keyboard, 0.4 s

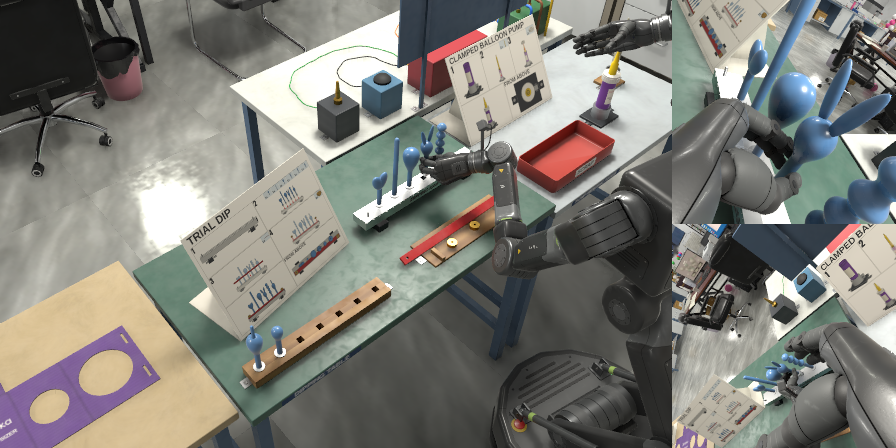R 605 880 1463, -88 19 -43, -34 38 86, 96, tips 15 -12 123, 21 106 124, 4 106 125, -13 107 122, -28 104 102. L 229 1257 1481, -52 46 72, 81 -1 59, 8, tips 16 -34 124, 24 -57 126, 7 -58 125, -10 -43 56, -22 -42 51. Base. Camera 1376, -2 71 70, 100 3 0

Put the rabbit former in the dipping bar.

L> a3 f5 w3 k1 q1 j2 x8
